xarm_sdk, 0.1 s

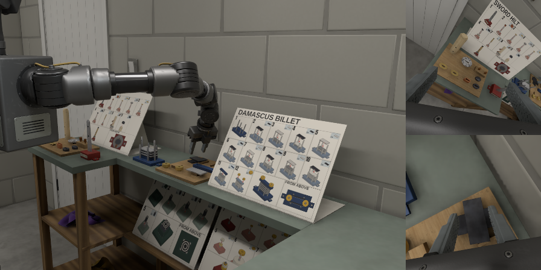R 671 -343 880, 24 43 -87, 88 -47 2, 47. L 351 427 1175, 73 -23 -64, 2 -93 36, 110. Base. Camera -618 -1226 1306, 81 54 -23, 56 -83 1
right.set_servo_cartesian([671.3, -343.3, 879.5, 179.0, -29.9, 62.6])
right.set_gripper_position(364)
left.set_servo_cartesian([350.8, 426.7, 1175.1, 151.0, -42.6, 21.8])
left.set_gripper_position(850)
base.move(0.0, 0.0, 0.0)

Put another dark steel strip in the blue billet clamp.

right.set_servo_cartesian([670.5, -343.9, 860.4, 178.9, -30.1, 62.4])
left.set_servo_cartesian([351.0, 426.3, 1175.3, 151.1, -42.6, 21.7])
